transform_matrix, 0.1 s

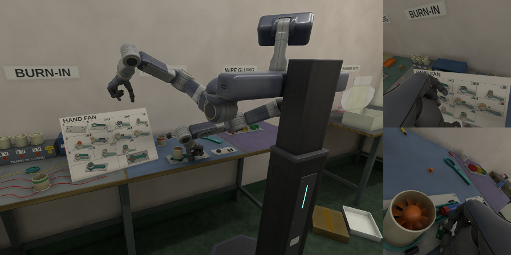R 348 203 7, 6 -8 -100, 62 -78 10, 1, tips 17 34 106, 19 57 108, 6 43 70, -9 41 63, -21 40 56. L 395 524 357, 27 -26 -93, -70 -71 -1, 37, tips 15 -11 124, 15 -82 126, 7 -44 74, -10 -40 66, -21 -39 60. Base. Camera -554 615 533, 86 -38 -32, -40 -91 1
right matrix: 0.780 0.622 0.064 0.348 0.625 -0.777 -0.077 0.203 0.002 0.100 -0.995 0.007; gripper: 0.001; thumb: 0.017 0.034 0.106; index: 0.019 0.057 0.108; middle: 0.006 0.043 0.070; ring: -0.009 0.041 0.063; little: -0.021 0.040 0.056
left matrix: 0.660 -0.701 0.269 0.395 -0.653 -0.713 -0.257 0.524 0.372 -0.006 -0.928 0.357; gripper: 0.037; thumb: 0.015 -0.011 0.124; index: 0.015 -0.082 0.126; middle: 0.007 -0.044 0.074; ring: -0.010 -0.040 0.066; little: -0.021 -0.039 0.060
base: 0.000 0.000 0.000

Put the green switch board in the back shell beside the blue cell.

right matrix: 0.860 0.509 0.037 0.349 0.511 -0.857 -0.066 0.204 -0.002 0.076 -0.997 0.006; gripper: 0.000; thumb: 0.018 0.035 0.106; index: 0.019 0.057 0.107; middle: 0.006 0.043 0.071; ring: -0.010 0.041 0.063
left matrix: 0.660 -0.701 0.269 0.395 -0.652 -0.713 -0.257 0.524 0.372 -0.006 -0.928 0.358; index: 0.015 -0.083 0.126; middle: 0.007 -0.044 0.073; little: -0.022 -0.039 0.059
